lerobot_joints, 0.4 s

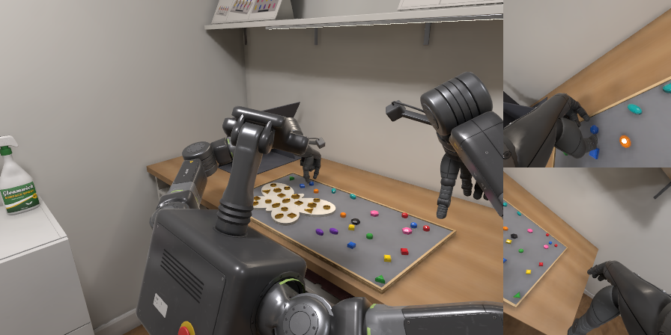R joints 150 60 -67 110 -81 112 -128, 435 -276 245, 0 0 -100, 100 0 0, 96, tips 15 -12 123, 21 106 124, 4 106 125, -13 107 122, -28 104 102. L joints 125 49 -90 82 72 -75 44, 702 313 38, 0 1 -100, -99 -17 0, 17, tips 15 -24 124, 15 -69 125, 6 -43 75, -10 -40 66, -22 -39 60. Torso joints 70. Base. Camera -215 -515 561, 58 73 -36, 77 -63 -6
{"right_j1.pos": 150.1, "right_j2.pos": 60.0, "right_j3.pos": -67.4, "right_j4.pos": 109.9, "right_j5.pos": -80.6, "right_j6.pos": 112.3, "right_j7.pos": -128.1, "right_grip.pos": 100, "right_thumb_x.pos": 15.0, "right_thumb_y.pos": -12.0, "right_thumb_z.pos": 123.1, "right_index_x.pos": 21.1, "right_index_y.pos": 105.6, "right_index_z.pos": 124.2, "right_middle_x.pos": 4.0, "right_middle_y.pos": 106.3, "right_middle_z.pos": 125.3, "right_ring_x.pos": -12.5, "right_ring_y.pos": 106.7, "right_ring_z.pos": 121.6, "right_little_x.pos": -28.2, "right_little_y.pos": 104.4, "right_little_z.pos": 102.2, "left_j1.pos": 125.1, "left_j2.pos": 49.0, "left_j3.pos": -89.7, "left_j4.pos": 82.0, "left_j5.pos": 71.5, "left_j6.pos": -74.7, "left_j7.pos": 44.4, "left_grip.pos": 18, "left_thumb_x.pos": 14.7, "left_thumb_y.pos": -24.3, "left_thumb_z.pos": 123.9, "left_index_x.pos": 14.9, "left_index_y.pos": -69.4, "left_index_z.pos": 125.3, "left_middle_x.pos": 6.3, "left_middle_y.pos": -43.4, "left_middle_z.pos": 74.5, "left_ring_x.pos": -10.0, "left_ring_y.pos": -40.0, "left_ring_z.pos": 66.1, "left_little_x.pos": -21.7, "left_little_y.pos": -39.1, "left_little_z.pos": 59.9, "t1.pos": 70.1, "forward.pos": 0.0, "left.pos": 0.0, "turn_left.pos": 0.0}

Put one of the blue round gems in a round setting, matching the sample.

{"right_j1.pos": 150.2, "right_j2.pos": 59.9, "right_j3.pos": -67.3, "right_j4.pos": 109.8, "right_j5.pos": -80.6, "right_j6.pos": 112.3, "right_j7.pos": -128.1, "right_grip.pos": 100, "right_thumb_x.pos": 14.9, "right_thumb_y.pos": -12.0, "right_thumb_z.pos": 123.1, "right_index_x.pos": 21.1, "right_index_y.pos": 105.6, "right_index_z.pos": 124.3, "right_middle_x.pos": 3.9, "right_middle_y.pos": 106.3, "right_middle_z.pos": 125.3, "right_ring_x.pos": -12.6, "right_ring_y.pos": 106.7, "right_ring_z.pos": 121.6, "right_little_x.pos": -28.2, "right_little_y.pos": 104.3, "right_little_z.pos": 102.2, "left_j1.pos": 124.4, "left_j2.pos": 49.7, "left_j3.pos": -91.5, "left_j4.pos": 83.0, "left_j5.pos": 71.5, "left_j6.pos": -72.3, "left_j7.pos": 45.5, "left_grip.pos": 8, "left_thumb_x.pos": 15.3, "left_thumb_y.pos": -29.5, "left_thumb_z.pos": 124.0, "left_index_x.pos": 15.5, "left_index_y.pos": -60.9, "left_index_z.pos": 125.2, "left_middle_x.pos": 6.3, "left_middle_y.pos": -43.4, "left_middle_z.pos": 74.0, "left_ring_x.pos": -10.3, "left_ring_y.pos": -40.8, "left_ring_z.pos": 65.8, "left_little_x.pos": -21.3, "left_little_y.pos": -39.6, "left_little_z.pos": 59.6, "t1.pos": 69.7, "forward.pos": 0.0, "left.pos": 0.0, "turn_left.pos": 0.0}
